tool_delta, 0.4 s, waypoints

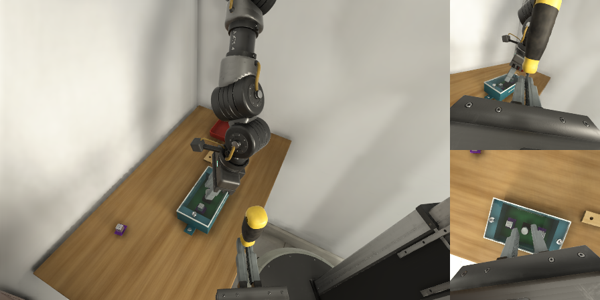R 11 525 341, -33 94 -2, -7 0 100, 26. L 78 433 163, -7 1 100, 100 0 7, 5. Camera 1326, 7 73 68, 100 -10 0

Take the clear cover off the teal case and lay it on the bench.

R501499500500500500474 L500499500500500500495
